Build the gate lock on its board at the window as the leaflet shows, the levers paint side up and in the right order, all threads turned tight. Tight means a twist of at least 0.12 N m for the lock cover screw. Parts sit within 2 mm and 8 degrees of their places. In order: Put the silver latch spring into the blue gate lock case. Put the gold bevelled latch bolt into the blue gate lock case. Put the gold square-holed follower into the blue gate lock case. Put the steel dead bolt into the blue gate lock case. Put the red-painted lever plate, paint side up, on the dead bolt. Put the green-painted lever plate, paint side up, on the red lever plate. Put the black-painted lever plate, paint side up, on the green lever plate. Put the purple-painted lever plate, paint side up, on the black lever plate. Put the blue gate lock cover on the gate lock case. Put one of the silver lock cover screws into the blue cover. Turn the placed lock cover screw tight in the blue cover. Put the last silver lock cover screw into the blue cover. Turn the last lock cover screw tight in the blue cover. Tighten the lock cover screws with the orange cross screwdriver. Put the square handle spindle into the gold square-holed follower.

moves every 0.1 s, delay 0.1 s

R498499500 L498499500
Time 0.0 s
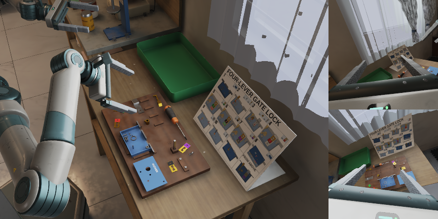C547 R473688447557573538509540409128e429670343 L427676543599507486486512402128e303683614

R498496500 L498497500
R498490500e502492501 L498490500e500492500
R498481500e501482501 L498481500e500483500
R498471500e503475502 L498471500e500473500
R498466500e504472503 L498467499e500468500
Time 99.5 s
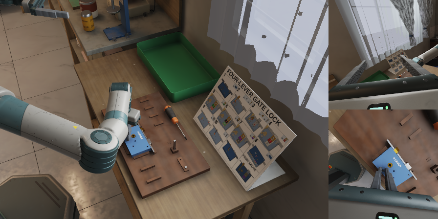C547 R458772465500600500596500471013e453683383 L413656535599507486485512402128e290662607

hold
hold
hold
R499499500500524500487
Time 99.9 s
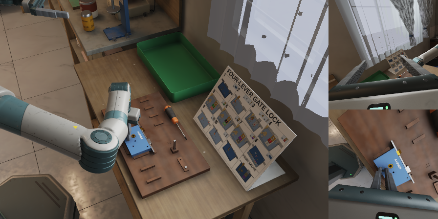C547 R459772465500600500597500475013e453683383 L413656535599507486485512402128e290662607

R499499500500547500500e501499502
R499499500500567501500
R499499500500574500500
R499499500500576500500
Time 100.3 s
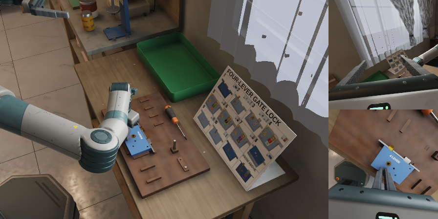C547 R459772465499600500566500425008e453683383 L413655535599507486485512402128e290662607

R499499500499576500500
R498498500499576500500
R498498500500576500500
R498498500500576500500e500502501
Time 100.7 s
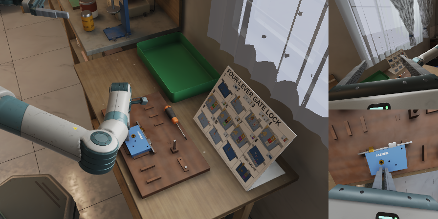C547 R459772465500600500487499401008e453684383 L413656535599507486485512402128e290662607

R498498501500576500500
R498498501500576501500
R499498501500576500500
R499498501500576500500
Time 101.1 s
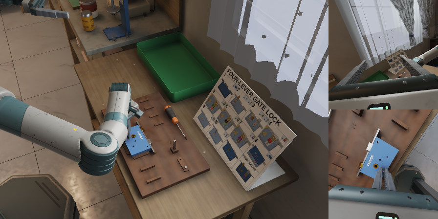C547 R459772464500600500417500444008e452685382 L413656535599507486485512402128e290662607

R499498501500576500500
R499498501500576500500e500503501
R499498501500576500500
R499498500500576500500
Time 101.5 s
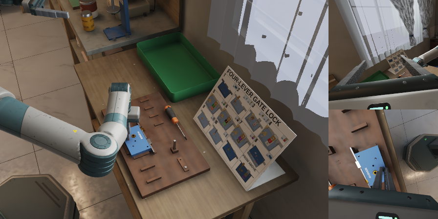C547 R458772465500600500403500526008e452686382 L413656535599507486485512402128e290662607

R499498500500576500500
R499498500500576500500e500502501
R499498500500576500500
R499498500500576500500
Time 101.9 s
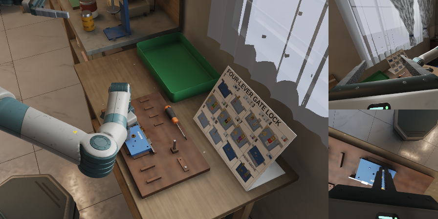C547 R458772465500600500446500584008e452687382 L413656535599507486486512402128e290662607

R499498500500576500500
R499498500500576500500
R499498500500576500500
R499498500500576500500e500503502
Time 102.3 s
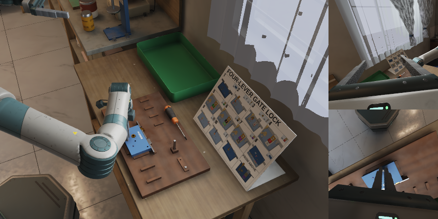C547 R458772465500600500538500593008e451689382 L413656535599507486485512402128e290662607

R499498500500576500500
R499498500500575500500
R499498500500559500500
R499498500500536500500
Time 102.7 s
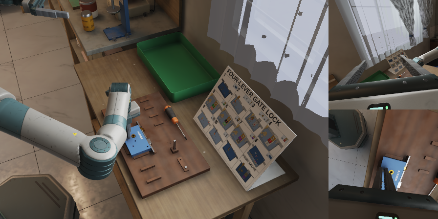C547 R458772465500600500593500536008e451689382 L413656535599507486485512402128e290662607

hold
hold
hold
hold
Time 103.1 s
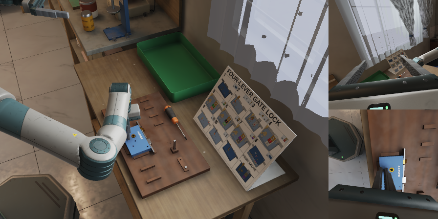C547 R458772465500600500597500523008e451690381 L413656535599507486485512402128e290662607

R499498500500477500510
R499498500500453500505
R499498500500433499500e502496503
R498499500501426499500
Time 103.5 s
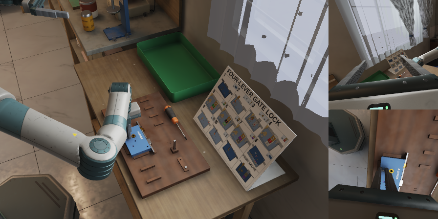C547 R459772465500600500581501558013e451689382 L413656535599507486485512402128e290662607

R499499500501425499500
R498499499500424500500
R499499499500424500500
R499499500500424500500
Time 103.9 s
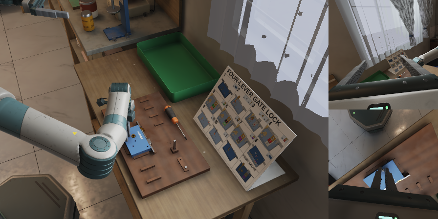C547 R459772465500600500510500599013e451688382 L413656535599507486485512402128e290662607

R499499500500424500500e503495504
R498499500500424499500
R498498500500424499500
R498498500500424499500
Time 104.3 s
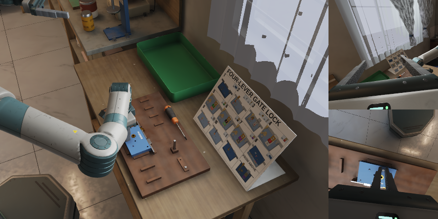C547 R458772465500600500432500573013e452686382 L413656535599507486485512402128e290662607

R499498500500424500500
R499499500500424500500
R499499500500424500500
R499499500501424500500
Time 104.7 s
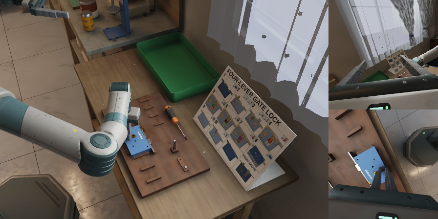C547 R459772465500600500400500497013e452686382 L413656535599507486485512402128e290662607

R499499500501424500500e502495502
R499499500501424499500
R499498500501424499500
R498498500501424499500
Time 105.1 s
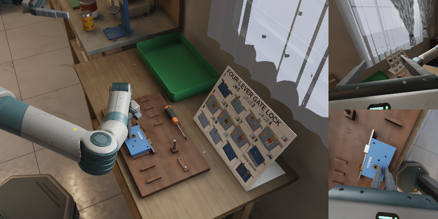C547 R459772465500600500436500423013e453684382 L413656535599507486485512402128e290662607

R499498500500425499500
R499499500500425499500
R499499500500424499500
R498499500500424500500
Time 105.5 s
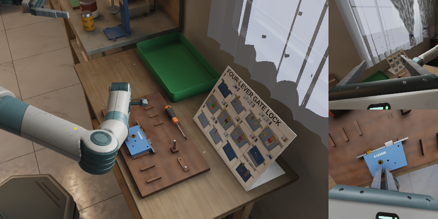C547 R459772465500600500515500401013e453684383 L413656535599507486485512402128e290662607

R498499500500424500500e502496503
R499499500500424500500
R499499500501425500500
R499499499501441500500
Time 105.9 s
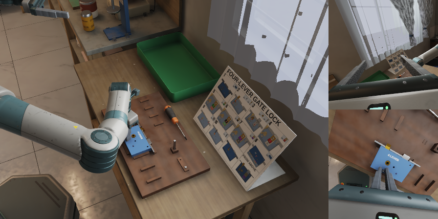C547 R459772465500600499578500438013e453683383 L413655535599507486486512402128e290662607

R499498499501464500500
hold
hold
hold
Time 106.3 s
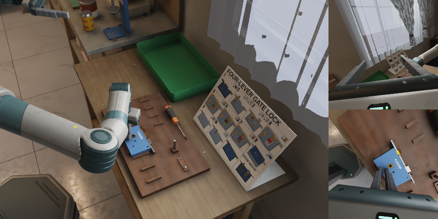C547 R459772465500600500597500475013e453682383 L413656535599507486485512402128e290662607

hold
R499499500500524500487
R499499500499547500500
R498499500499567500500
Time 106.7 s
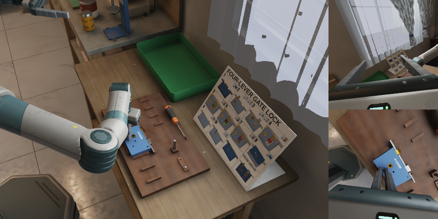C547 R459772465499600500590501457008e453683383 L413656535599507486485512402128e290662607

R499499500499574500500e501502503
R499499500500575500500
R499499500500576500500
R499499500500576500500
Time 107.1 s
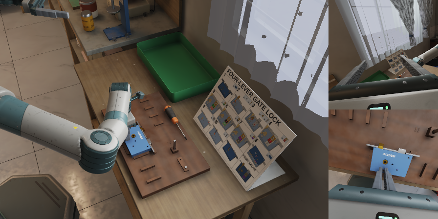C547 R459772465500600500530500404008e453683383 L413656535599507486485512402128e290662607

R499499500499576500500
R499499500499576500500
R499499500499576500500e501502504
R499499500500576500500
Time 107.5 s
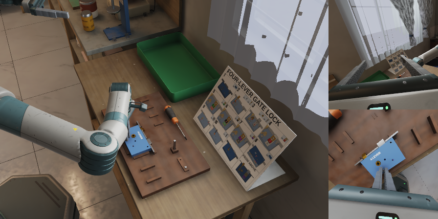C547 R459772465500600500448500415008e452685382 L413655535599507486485512402128e290662607

R499499500500576500500
R499499500500576500500
R499499500500576500500
R499499501500576500500
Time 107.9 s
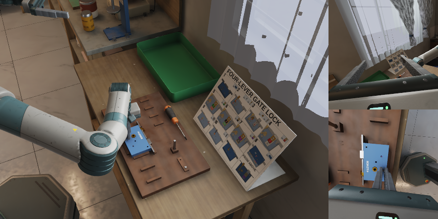C547 R459772465500600500401500483008e452685382 L413656535599507486485512402128e290662607

R499499501500576500500
R499499501500576501500e500504502
R499499500500576501500
R499499500500576501500
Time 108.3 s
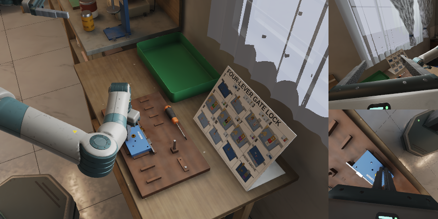C547 R458772465500600500422500563008e452687382 L413656535599507486485512402128e290662607

R499499500500576500500
R499499500499576500500
R499499500499576500500e501501503
R499498500500576500500
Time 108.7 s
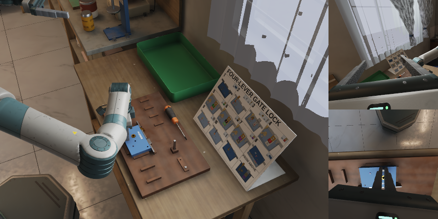C547 R458772465500600500496500600008e452688382 L413655535599507486485512402128e290662607

R499498500500576500500
R499498500500576500500
R499498500500576500500
R499498500500575500500
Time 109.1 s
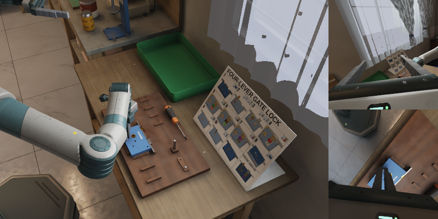C547 R459772465500600500564500577008e451688382 L413656535599507486485512402128e290662607

R499498500500559500500
R499498500500536500500
hold
hold
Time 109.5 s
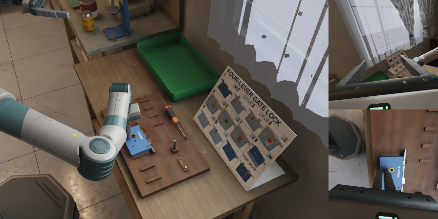C547 R459772465500600500597500526008e451689381 L413656535599507486485512402128e290662607

hold
hold
R499498500500477500510
R499498500500453499505
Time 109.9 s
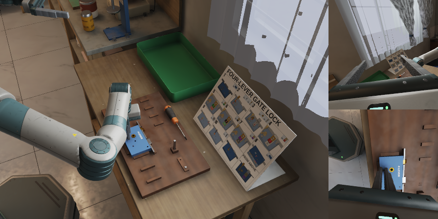C547 R459772465499600500596500527008e451690381 L413656535599507486485512402128e290662607

R499498500500433499500e502497503
R499498500500427499500
R499498500500425500500
R498499500500424500500
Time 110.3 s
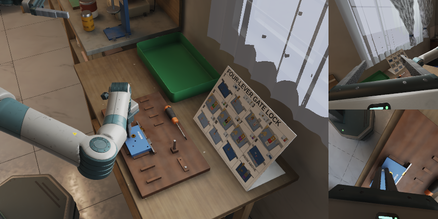C547 R459772465500600500559500581013e451689382 L413655535599507486486512402128e290662607

R498499500500424500500
R498499500501424500500e502495502
R499499499500424500500
R499499499500424499500
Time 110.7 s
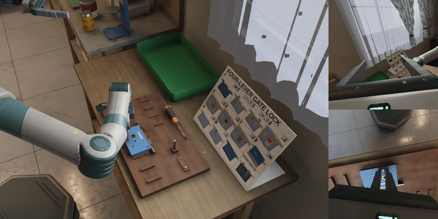C547 R459772465500600500468500595013e452687382 L413656535599507486485512402128e290662607

R499499500500424499500
R498499500501424500500
R498499500500424500500
R499499500500425500500
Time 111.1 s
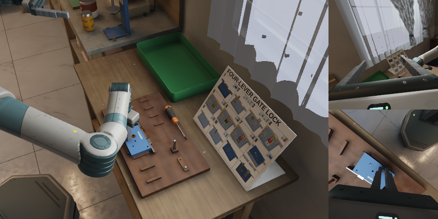C547 R459772465499600500408500538013e452686382 L413656535599507486485512402128e290662607

R499498500500425499500e502497503
R499498500501424499500
R499498500501424500500
R499499500500424500500
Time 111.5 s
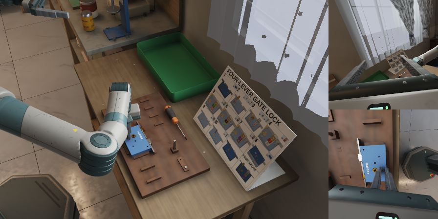C547 R459772465500600500406500466013e452686382 L413656535599507486485512402128e290662607

R499499500500424500500e502497503
R498499500500424499500
R499499500501424499500
R499499500501424499500
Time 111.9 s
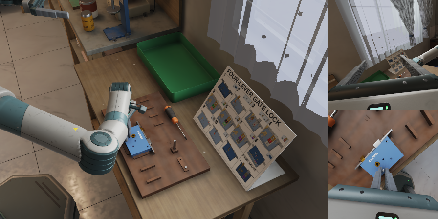C547 R459772465500600500473499404013e453684383 L413656535599507486485512402128e290662607

R499499500501425500500
R498498500500425500500e502496502
R499498500500425500500
R499499500500424499500
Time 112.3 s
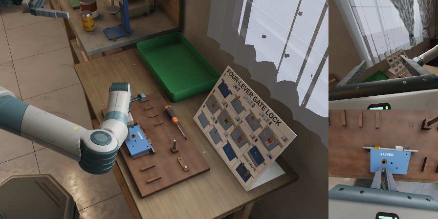C547 R459772465500600500554500416013e453683383 L413656535599507486485512402128e290662607

R499499500501425500500
R498499500501441500500
R499498500500464500500
hold
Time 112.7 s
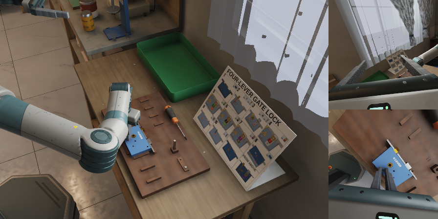C547 R459772465500600500594500467013e453683383 L413656535599507486485512402128e290662607

hold
R499499500500499500500
hold
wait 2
R498499499500524500487
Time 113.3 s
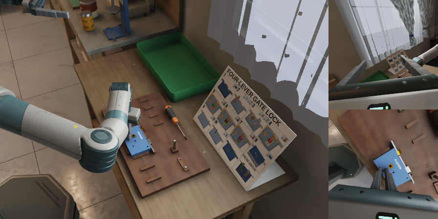C547 R459772465500600500597500475013e453683383 L413656535599507486485512402128e290662607

R498499500500547500500e501499502
R499499499500567500500
R498499499500573500500
R498499500499575500500
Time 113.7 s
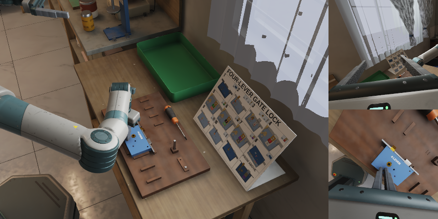C547 R459772465499600500580500440008e453682383 L413656535599507486485512402128e290662607

R498499500499576500500
R498499500499576500500
R498499500500576500500
R498499500500576500500
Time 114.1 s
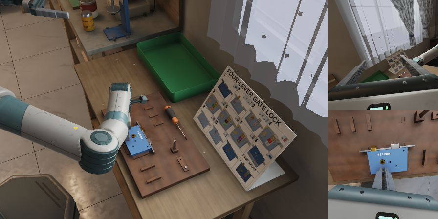C547 R459772465500600500508500400008e453684383 L413656535599507486485512402128e290662607

R498498500500576500500e500503502
R498498500500576501500
R498498500500576501500
R498498500500576501500
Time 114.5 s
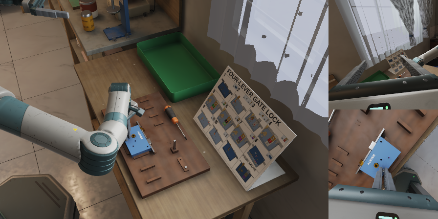C547 R459772464500600500431500428008e452685382 L413655535599507486485512402128e290662607

R498498500500576500500
R498498500499576500500e501502503
R498498500500576500500
R498498500500576501500
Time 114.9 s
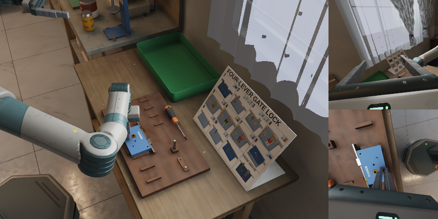C547 R459772464500600500401500515008e452686382 L413656535599507486485512402128e289662607

R498498500500576501500
R499498500500576501500
R499498500500576500500
R499498500500576500500
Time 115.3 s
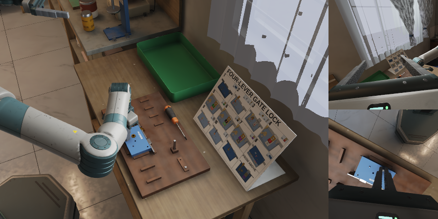C547 R458772465500600500446500584008e452687382 L413656535599507486485512402128e289662607

R499498500500576500500e500502502
R499498500500576500500
R499498500500576500500
R499498500499576500500
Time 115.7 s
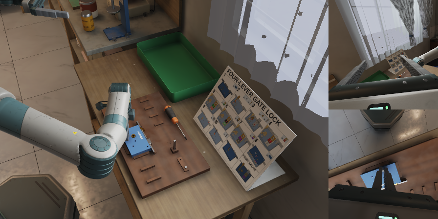C547 R458772465500600500517500599008e451688382 L413655535599507486486512402128e290662607

R499498499500576501500
R499498499500575501500
R498498499500559500500
R498498499499536500500
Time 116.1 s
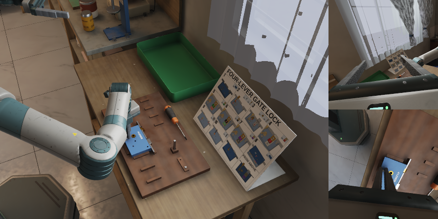C547 R458772465499600500590500544008e451690381 L413656535599507486485512402128e290662607

R498498499499516500500
hold
hold
hold
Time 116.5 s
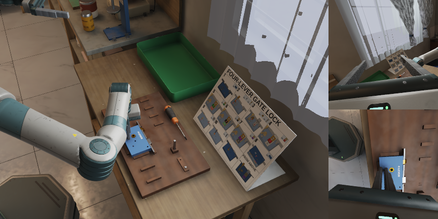C547 R459772465500600500597500523008e451690381 L413656535599507486485512402128e290662607

R498498499500477500510e502497503
R498498499500453499505
R499498500500434499500
R499499500500428499500
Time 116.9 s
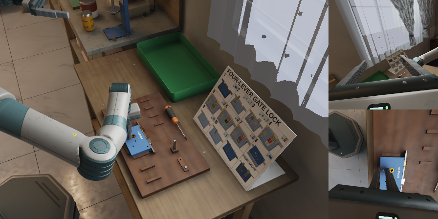C547 R458772464500600500587500549013e451689381 L413655535599507486485512402128e290662607

R499499500500426500500
R499499500500426500500e502497503
R499499500500426500500
R498499500500426500500
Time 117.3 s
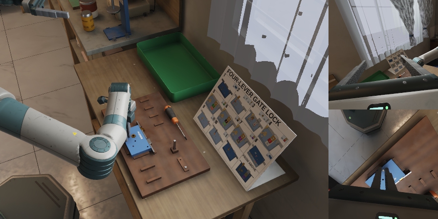C547 R458772465500600500533500594013e451688382 L413656535599507486485512402128e290662607

R498499500500426500500
R498499500500426500500
R499499500501426500500e502495502
R499498500501426500500
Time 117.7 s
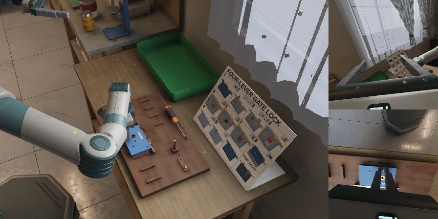C547 R458772465500600500444500583013e452687382 L413656535599507486485512402128e290662607

R499498500501426499500
R499498500500426499500
R499499499500426499500
R499499499500426500500
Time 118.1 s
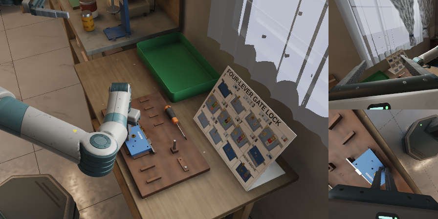C547 R458772465500600500401500515013e452686382 L413656535599507486485512402128e290662607

R498499500500426500500
R499499500501426500500e502496503
R499498500501426499500
R499498500501426499500
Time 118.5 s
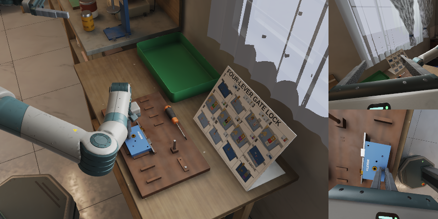C547 R458772465499600500416499446013e452685382 L413656535599507486485512402128e290662607

R498498500501425499500
R498499500500425499500
R499499500500426499500
R499499500500426500500
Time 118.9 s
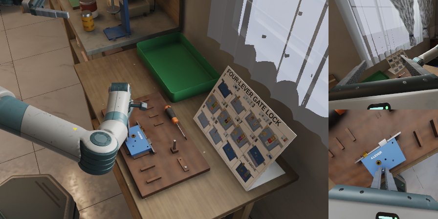C547 R458772464500600500484500401013e453684382 L413655535599507486485512402128e290662607

R499499500500426500500e502496503
R499499500500430500500
R499499500501449500500
R499498500501471500500
